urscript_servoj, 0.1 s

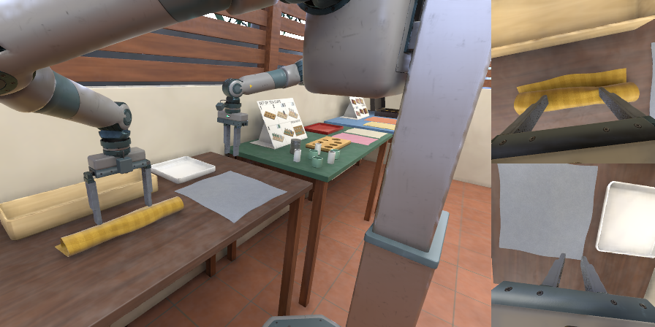R joints 66 34 -91 100 -113 79 -22, 563 -159 108, 0 1 -100, 100 0 0, 39. L joints 57 55 -91 105 64 -69 54, 504 334 54, -1 0 -100, -2 -100 0, 128. Torso joints 880. Base. Camera -155 619 430, 60 -73 -33, -76 -65 4
servoj([1.1471, 0.5990, -1.5865, 1.7486, -1.9647, 1.3818, -0.3804]) # right
rq_move(177) # right
servoj([1.0011, 0.9562, -1.5809, 1.8265, 1.1139, -1.2079, 0.9342]) # left
rq_move(0) # left
set_torso([0.880])
set_base([0.000, 0.000, 0.0000])

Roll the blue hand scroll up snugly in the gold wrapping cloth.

servoj([1.1480, 0.5998, -1.5862, 1.7510, -1.9642, 1.3830, -0.3791]) # right
servoj([1.0061, 0.9104, -1.5715, 1.7292, 1.1373, -1.1952, 0.8798]) # left
set_base([0.000, 0.000, -0.0003])
